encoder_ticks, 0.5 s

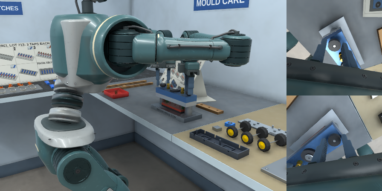R joints 87 32 -86 110 -91 93 -79, 406 -90 903, -1 0 -100, -40 -91 0, 35. L joints 93 32 -93 110 -87 88 127, 402 88 902, -1 1 -100, 75 -66 -1, 35. Torso joints 332. Base. Camera -300 -906 1178, 49 83 -27, 86 -52 -2
3042,2415,1067,3297,1015,3108,1152,35,3111,2411,986,3303,1053,3049,3490,35,332,0,0,2048

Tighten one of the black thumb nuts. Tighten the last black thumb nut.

3041,2413,1066,3297,1011,3108,897,0,3109,2412,986,3305,1050,3048,3747,0,332,0,0,2048
